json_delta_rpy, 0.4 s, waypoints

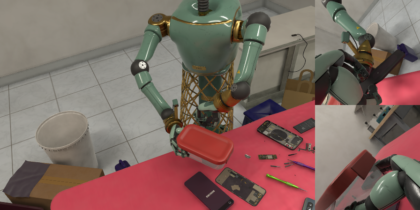R 520 85 809, 28 95 13, 96 -28 -1, 72, tips 15 0 105, 17 87 105, 3 82 106. L 439 102 817, 21 -9 -97, 23 97 -3, 9, tips 16 -24 91, 15 -54 92, 5 -38 53. Camera 1122 276 1524, -68 -34 -65, -36 93 -10

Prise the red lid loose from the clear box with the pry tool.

{"right": {"position": {"x": -2.2, "y": 0.6, "z": -0.7}, "rotation": {"roll": -0.1, "pitch": -0.5, "yaw": 0.3}, "grip": 0.71, "thumb": {"thumb_x": -6.0, "thumb_y": 35.0, "thumb_z": -4.0}, "index": {"index_x": 0.0, "index_y": -21.2, "index_z": 3.2}, "middle": {"middle_x": 1.8, "middle_y": -20.4, "middle_z": -1.9}}, "left": {"position": {"x": -4.2, "y": 1.3, "z": 5.3}, "rotation": {"roll": 2.3, "pitch": 7.1, "yaw": 0.0}, "grip": 0.00, "thumb": {"thumb_x": -0.3, "thumb_y": -19.6, "thumb_z": -12.0}, "index": {"index_x": 4.2, "index_y": 18.9, "index_z": -11.8}, "middle": {"middle_x": 0.0, "middle_y": -0.1, "middle_z": 0.0}}}
